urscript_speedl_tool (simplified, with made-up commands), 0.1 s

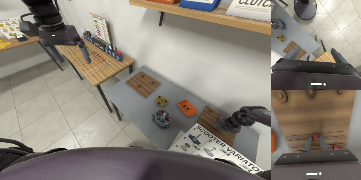R 620 719 183, 0 100 0, 70 -1 -71, 26. L -259 227 335, 0 100 0, -100 0 5, 110. Base. Camera 757, 0 79 61, 100 0 0

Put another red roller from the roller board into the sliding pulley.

right: speedl(in_tool([0.000, 0.000, 0.000, 0.00, 0.00, 0.00]), a=5)
right: rq_move(229)
left: speedl(in_tool([0.000, 0.000, 0.000, 0.00, 0.00, 0.00]), a=5)
left: rq_move(0)
set_base([0.000, 0.000, 0.00])
